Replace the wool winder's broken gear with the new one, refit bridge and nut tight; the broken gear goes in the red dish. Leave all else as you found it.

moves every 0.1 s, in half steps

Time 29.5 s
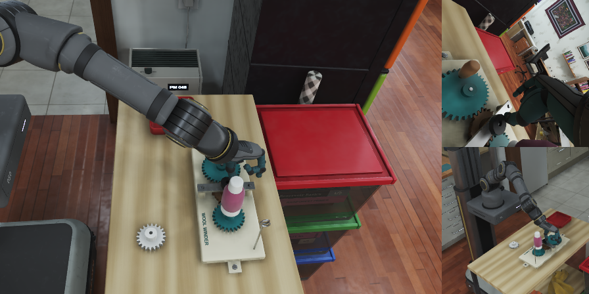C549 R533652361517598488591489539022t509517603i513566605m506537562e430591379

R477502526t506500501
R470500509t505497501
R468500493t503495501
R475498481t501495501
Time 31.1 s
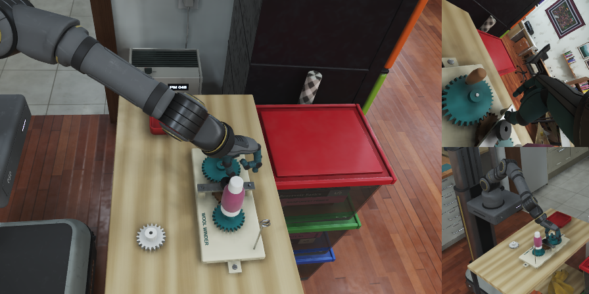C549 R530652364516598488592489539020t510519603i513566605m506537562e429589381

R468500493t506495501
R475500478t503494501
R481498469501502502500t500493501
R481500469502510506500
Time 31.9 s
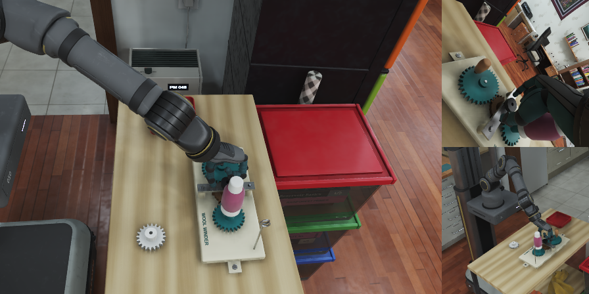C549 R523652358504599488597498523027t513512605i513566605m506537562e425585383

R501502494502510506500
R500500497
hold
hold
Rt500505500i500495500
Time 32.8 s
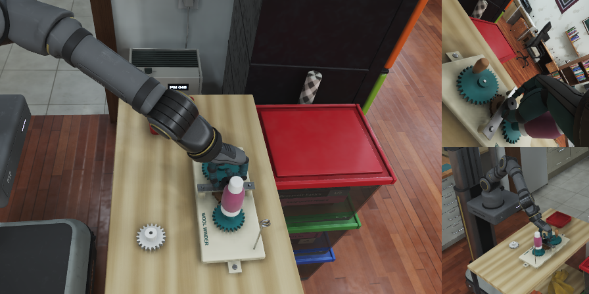C549 R523652358503599488598500521017t513518605i513559606m506537562e426586384

Rt500505500i500494500
Rt499506500i500494500
Rt499506500i500496500
Rt500503499i501496499
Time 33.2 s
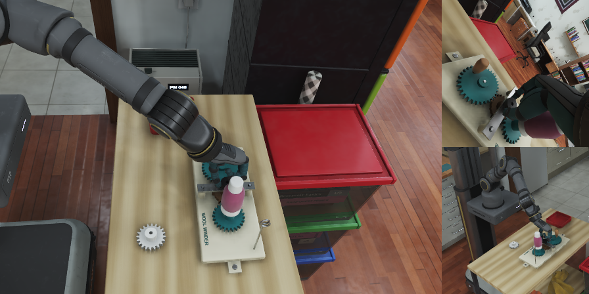C549 R523652358503599488598499521012t512522605i513556606m506537562e426586384

R499500498498498501500t501507498i501492498m500500499
R499500498500480500500t502511496i502488496m500500497
R499498498500458500500
R500498497500444500500t501512497i502487496m500500497
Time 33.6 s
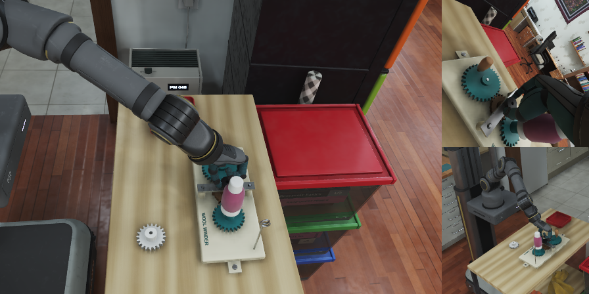C549 R523652358505599488593500536010t513523604i513555605m506537560e427586381

R500498497500440500500m500500497
R499496498500446500500
R499490498502454499500m500500497
R499482498500466500500
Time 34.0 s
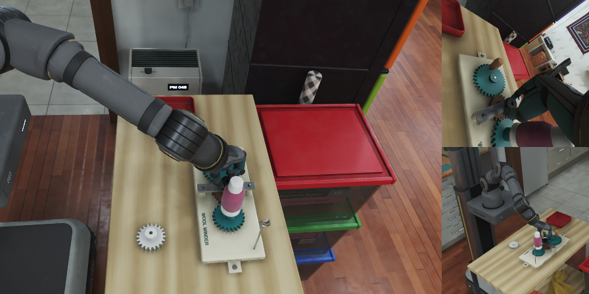C549 R523651358508599490578500562011t513523605i513555605m506537557e429590373

R499478498501480502500
R499474498501494502500m500500498
R498476501500506500500
R483482507500522500500
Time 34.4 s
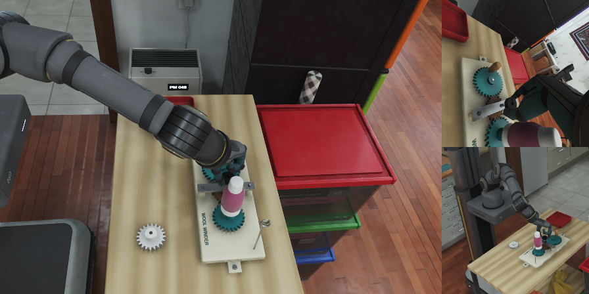C549 R523647357508599491575500567011t513523605i513555605m506537554e430591371

R463490514500538500500m500501498
R439498521500558500500e430420564
R424506524500570500500e417422570
R416516527500576500500
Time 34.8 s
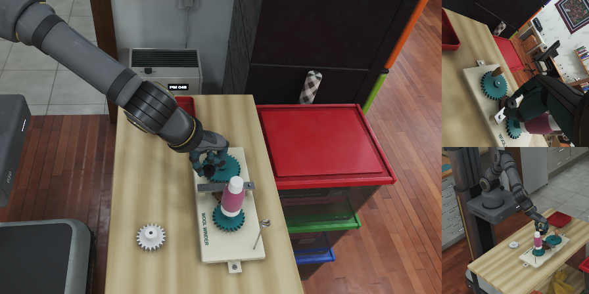C549 R511647361505599489594500535011t513523605i513555605m506538553e419578381

R418528526500576500500
R430552522500566500500
R445574519500552500500
R465576510498534501500
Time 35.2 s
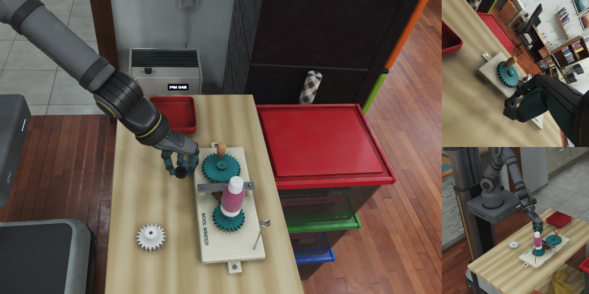C549 R499657365500599488600499496011t513523605i513555605m506538552e408572390

R482562505498520501500
R494540502
R498522501t502512497
hold
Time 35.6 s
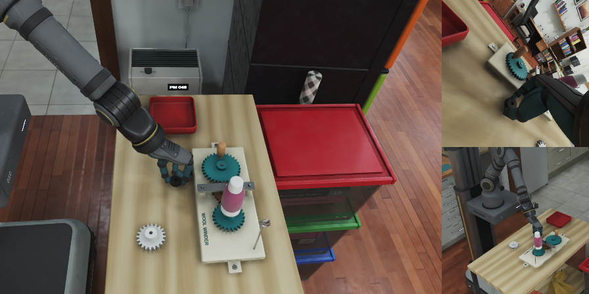C549 R497664366499599488600499490011t513523605i513555605m506538552e410574393

hold
hold
Rt501506499i500494499
Rt500501500i501500500
Rt500499500i500501500
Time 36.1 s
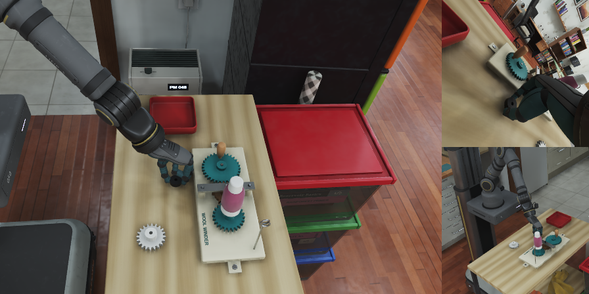C549 R497664366499599488600500491012t513522605i513556606m506538552e410574393

Rt500498500i500502500
R502494499t500498500i500502500
R500484497503504500500t500497500i500503500
R502468496508522497500t500496500i500504500
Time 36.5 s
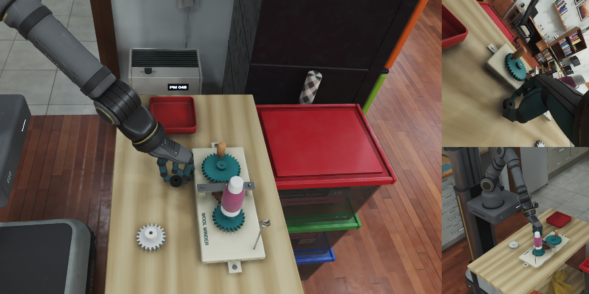C549 R497663366499599489599500489016t513520605i513558606m506538552e410574393

R503456493515546494500t500497500i500503500m500499504
R510446490524572486500t500499500m500498506
R519440485533590477500m500499507e496540588
R531446478539596465500m499500506e507550583
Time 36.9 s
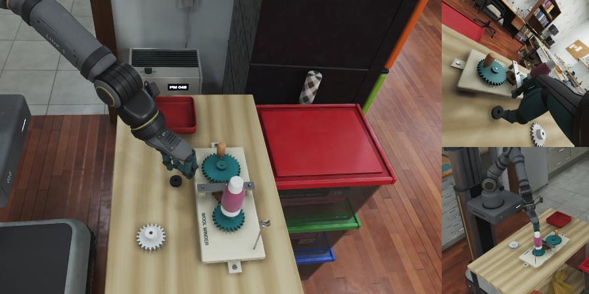C549 R499654365505600502588497452018t513518605i513561606m506536558e408577405

R541458474541596457500
R550474470542592451500
R558488472538588449500i499500500m500500501
R573506479528582449500
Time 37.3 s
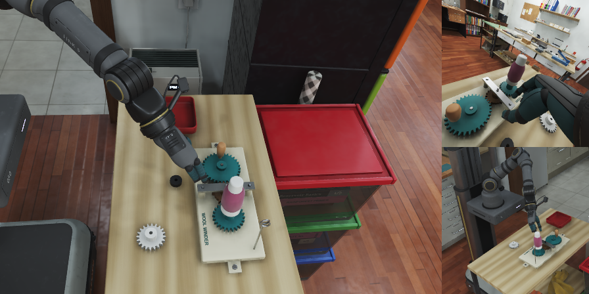C549 R510648360543589514538497408019t513518605i513561606m505537562e412589416

R580526488515570455500
R565542496505548469500
R539548497502528482500
R518534497500512490500
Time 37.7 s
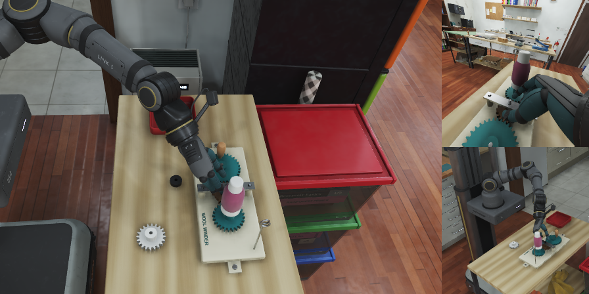C549 R521655358561579503509496400019t513518605i512561606m505537562e421610423

R506518498
hold
hold
hold
R500500497t500504500i500495500
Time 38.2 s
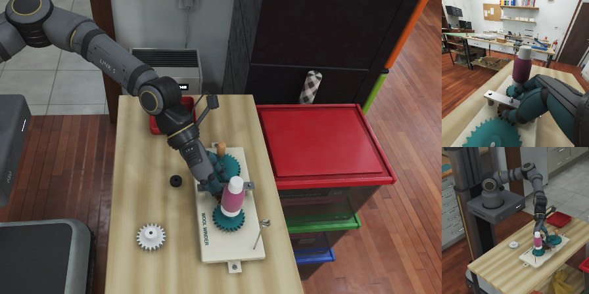C549 R522656358562579502509496400019t513518605i512561606m505537562e422613423

R501500494500498500500t500506500i500493500
Rt500506500i500493500
Rt500505500i500493500
R500500497t500505500i501493500
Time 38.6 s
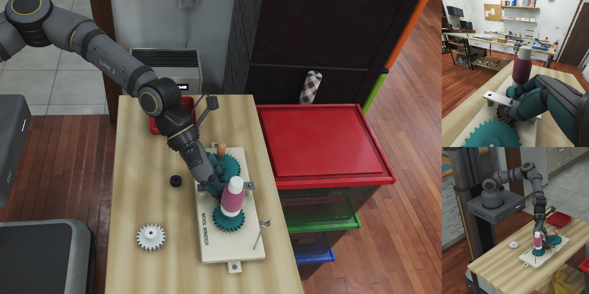C549 R522656358562579503509496401009t513524605i512554606m505537562e422612423

Rt500503500i500498500
Rt500504499i501494498
Rt500508498i501491497m500500498
Rm500500497
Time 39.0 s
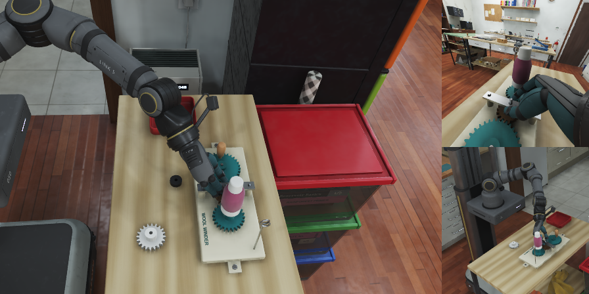C549 R522656358562578503509496401007t513525605i513552606m505537561e422612423

R500500500t500509497i501490497
R500494500t501510497i502489497m500500497
R500488500t501511497i502488497
R502484499t501510497i502489497m500500497
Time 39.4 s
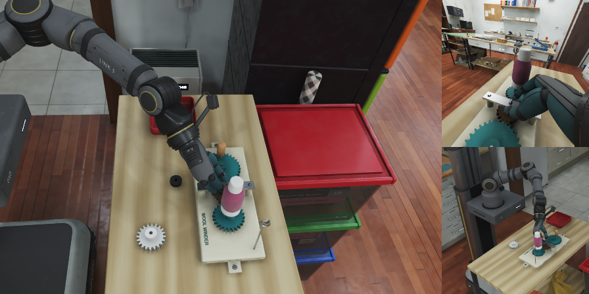C549 R522655358562579503509496401006t513526604i513552606m505537558e422612423

R502484499t500506499i501492498
Rt500505499i501494498m500500498
R499494498t501506499i501493498
Rt501508498i501492498
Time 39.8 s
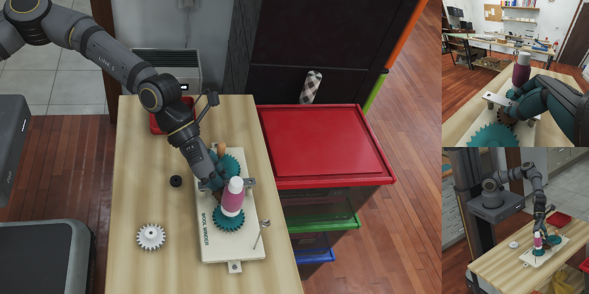C549 R522653358562579503509496401007t513525605i513552606m505537556e422611422

Rt501509497i501491497m500500499
Rt501510497i501490497
Rt501511497i502489496m500501498
Ri502488496
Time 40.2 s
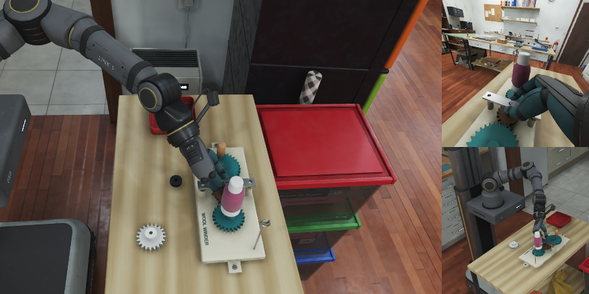C549 R522653358562579503509496401006t513526605i513551606m505538554e422611422

R500496500
R500486500m500500499
R497476500
R483472497500502500500
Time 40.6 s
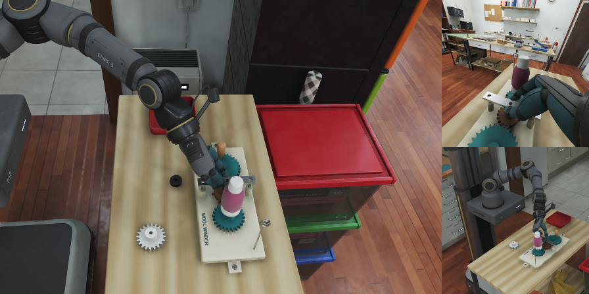C549 R522651358562579503509496401007t513526605i513551606m505538553e421610422

R465474492
R438486487498504501500
R416500481e452468526
R403512470
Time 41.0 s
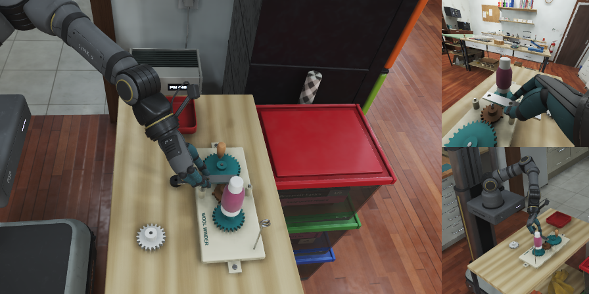C549 R510649355562579501508495400007t513526605i513551606m505538553e415605426

R409518461500502497500
R434534461502500489500
R459556463503502483500
R478562472503502481500e510390378
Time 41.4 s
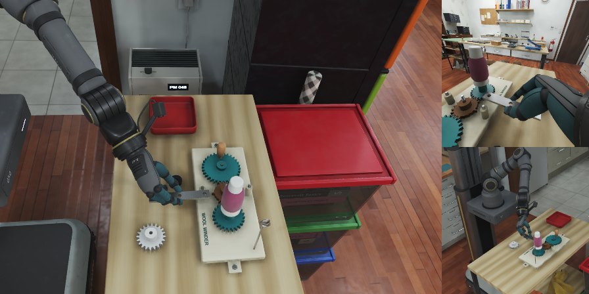C549 R499656349567574502507496400007t513526605i513551606m505538553e410591421

R490556482502502486500e518418383
R499540496500500490500e519458419
R502526499t502510497i502490497e516490464
R501514502t502509498i501491498e510498486
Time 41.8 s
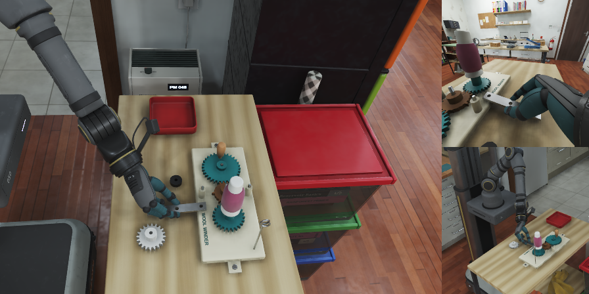C549 R498663347571570501506496400007t513526605i513551606m505538553e413581405

R500506500502498499500t502506499i501495499e503500498
Rm500499502e500502500
Rt501506498i501494498
Rt500507498i501493498m500499503
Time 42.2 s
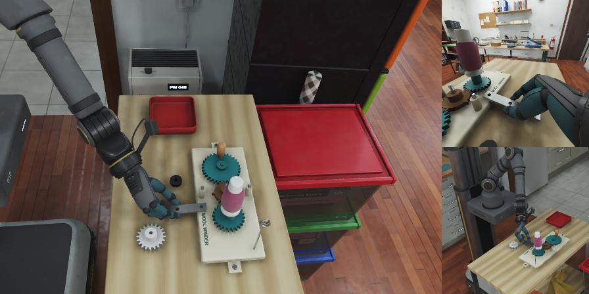C549 R498664348572570502507496400007t514525605i513552606m505537554e413581404

Rt500508498i501492498m500500501
Rt500505499i500495499
Rt500501500i500499500m500500499
Rt500499500i500501500
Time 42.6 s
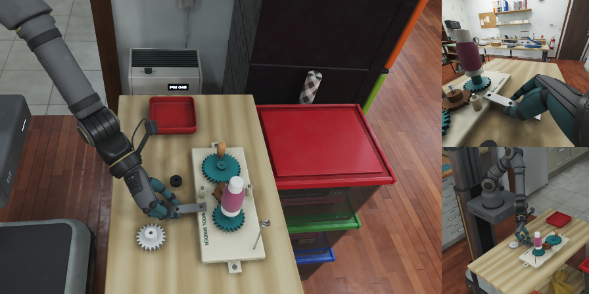C549 R498664348572570502507496400008t513524605i513553606m505537555e413581404

Rt500498500i500502500
R502496499t501498500i500502500
R502490499t501497500i500503500
R500482500499494506500t500494499i500507499m500500502
R501472504496480515500t499494500i500507499m500499503
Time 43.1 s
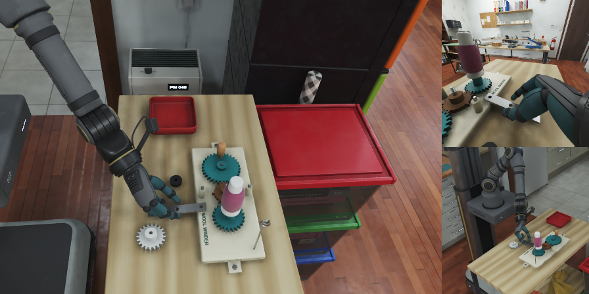C549 R498662348570571504509496401015t514520605i513558606m505537556e412580405

R506460508492460527500t499496500m500500506
R514452512484440540500m500500505
R522448514476426546500m500501504
R529452517468418544500
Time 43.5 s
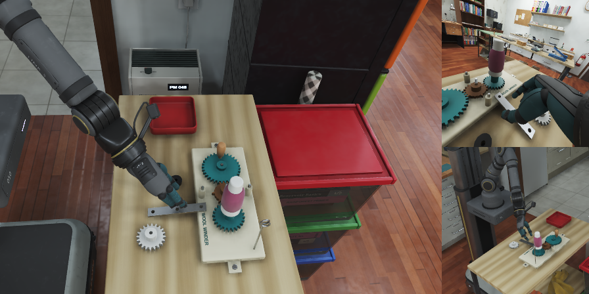C549 R500655350550585516541493409019t513517605i513562605m505536561e407573396

R536456516463414541500
R541462517457412537500m500500501
R545468520458412534500i500499500
R548474520458412531500
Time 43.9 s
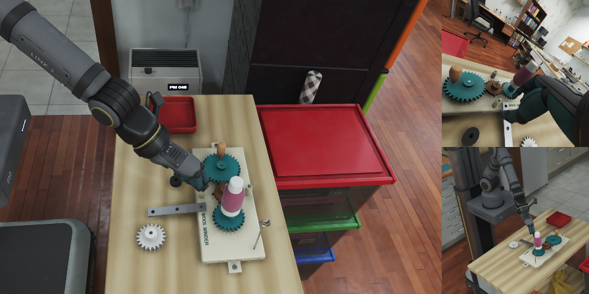C549 R506648354515598509588490454020t513517605i513561605m505537562e407571384

R554480521461412527500
R563490520466412521500
R569508518475420517500
R567536512487436509500
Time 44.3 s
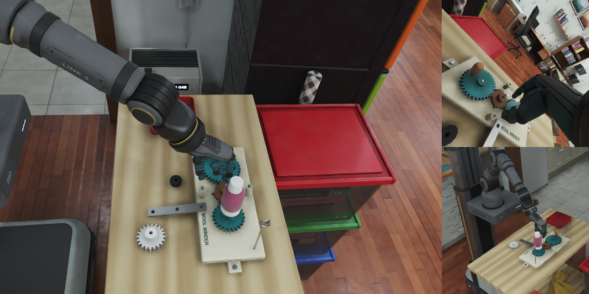C549 R517647357501600492600500506019t513517605i513561605m505537562e417577376

R553556509497456502500
R531560505
R511548502502492499500
R503528500
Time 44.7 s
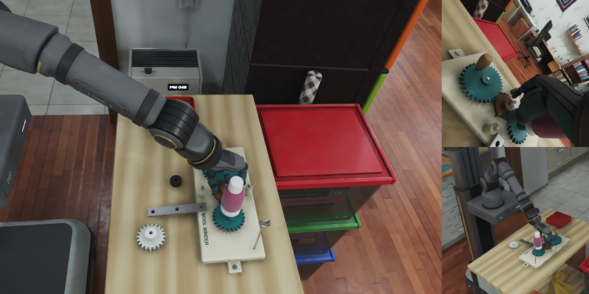C549 R523657358501600491598500521019t513517605i513561605m505537562e424585370

R500514500
hold
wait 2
R500500500t500503500i500498500
R500502500t500506500i500495500
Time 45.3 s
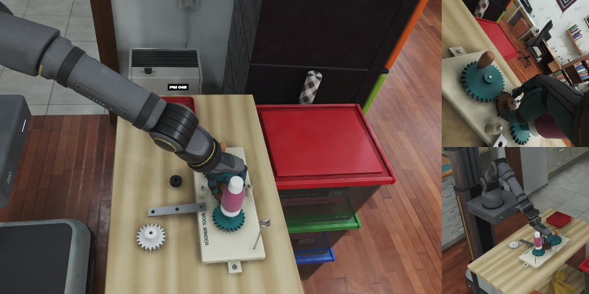C549 R523658358502600492598500521019t513517605i513561605m505537562e425585370

hold
Rt500506500i500495500
Rt500505500i500495500
Rt500505500i500495500
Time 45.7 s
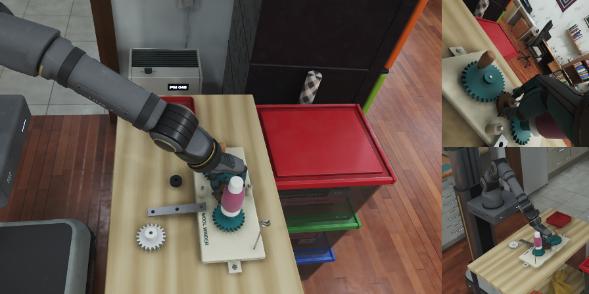C549 R523658358502600492598500521010t513524605i513556606m505537562e425585370

Rt500503499i500497499
Rt500507498i501493498m500500498
Rt501511496i502489496m500500497
hold
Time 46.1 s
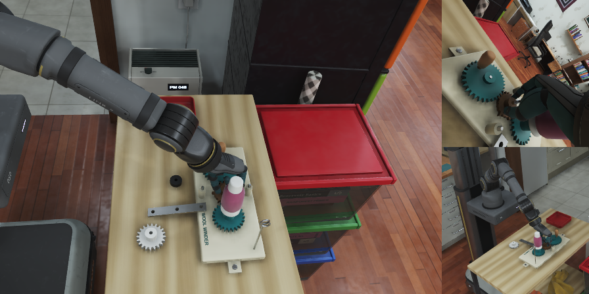C549 R523658358502600492598500521008t513525605i513554605m505537561e425585370

R502494499t500512497i501488497m500500497
R500486500i501489497m500500497
R500472500
R499460498m500500497
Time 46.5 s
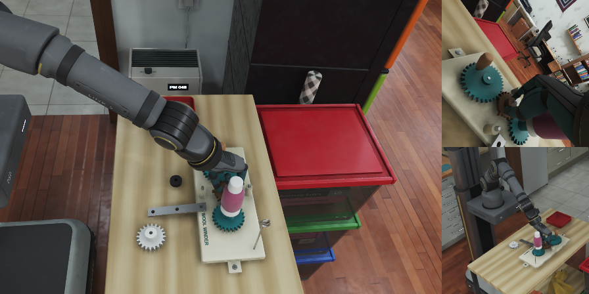C549 R523656358502600492598500521008t513525605i513554605m506537557e424585370

R499450498
R500446500
R500450500m500500498e492488513
R498462504
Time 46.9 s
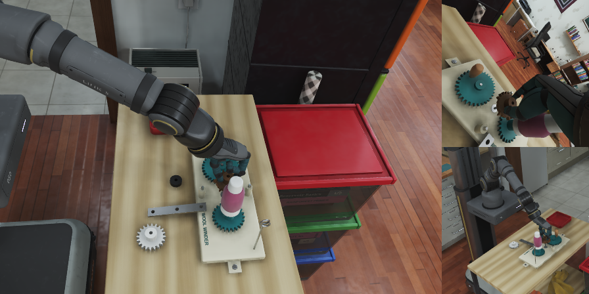C549 R523647358502600492598500521008t513526605i513554605m506537555e423583371

R483472531500494500500
R464482564500486500500m500501498
R447488595500480500500
R438494614500476500500
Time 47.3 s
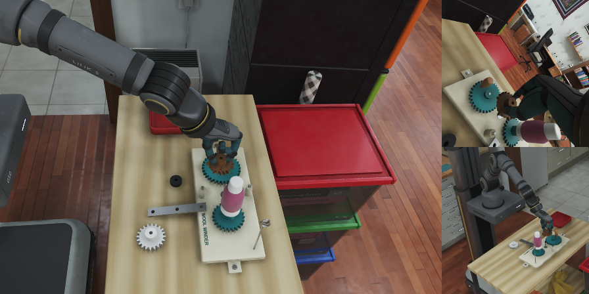C549 R517643367503600492596500527008t513526605i513554605m506538553e417577375

R434500622500476500500
R430504624500474500500
R431510621501474502500
R432514623501474502500
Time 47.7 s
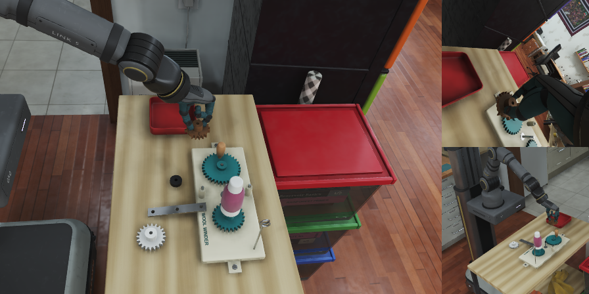C549 R505643390505600492591499542008t513526605i513554605m506538552e407570380

R434524619501476502500
R438532611500478503500
R453540584500482503500
R471540552500488500500
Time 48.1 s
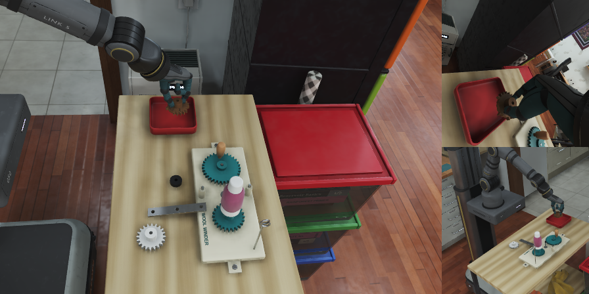C549 R494649411505600492584500555008t513526605i513554605m506538552e402568383

R487528524
R494514509
R500504503501498502500
hold
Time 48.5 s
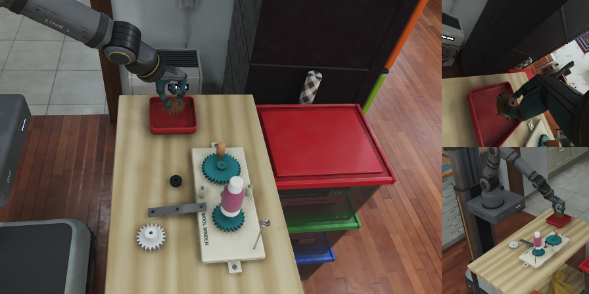C549 R492653414505600493582500557008t513526605i513554605m506538552e403568383

hold
hold
R499514498500500497500
R499528498502500496500
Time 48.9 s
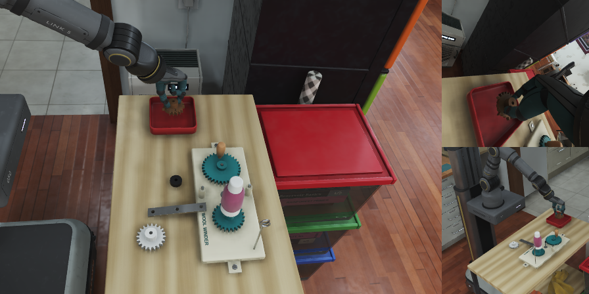C549 R492654414506600493582499557008t513526605i513554605m506538552e403568383

R499538498
R500538497
R500528500
R500518500
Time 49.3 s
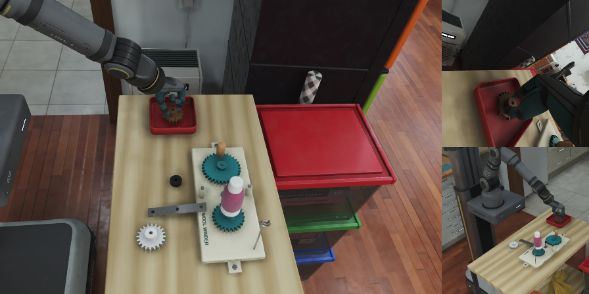C549 R492661414506600494582498557008t513526605i513554605m506538552e406570382

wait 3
Rt500508498i501491498
Rt500503499i500497499
Rt500499500i500501500
R502498499t500499500i500501500
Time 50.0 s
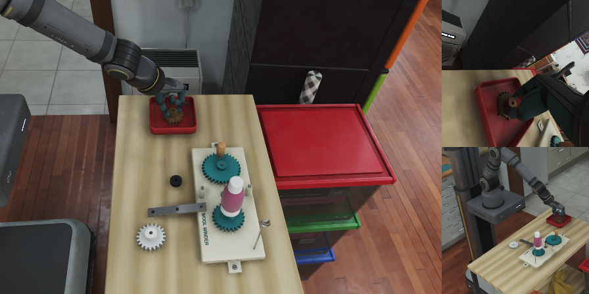C549 R492661414506600494582498557010t513525605i512555606m506538552e407570382

R500488497t500498500i500502500
R501476494500502500500t500498500i500502500
R500462478500506500500t500494500i500505500m500500502
R498454455500510500500t500493500i500505500m500499505
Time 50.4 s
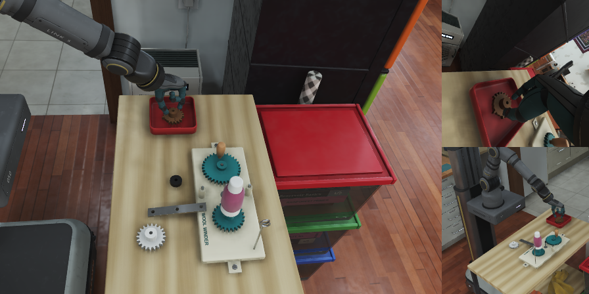C549 R492656412506600494583498556016t513521605i512559606m506538553e405569382

R496458420500516500500t500495500
R495466391500522500500m500500505
R495478374501526502500m500500505
R495486367500526503500m500500505
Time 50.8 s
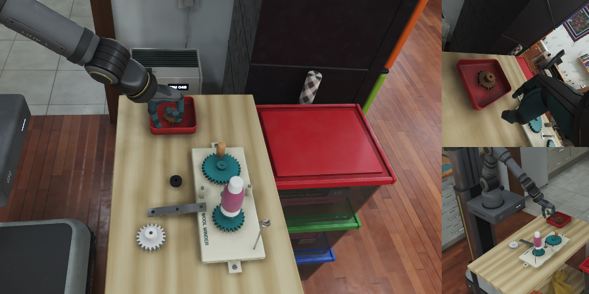C549 R491651392505600493590498544020t513517605i512562606m506537560e398566379

R493494368500526503500
R493498368498526501500
R495500370498526501500
R496502369498526501500
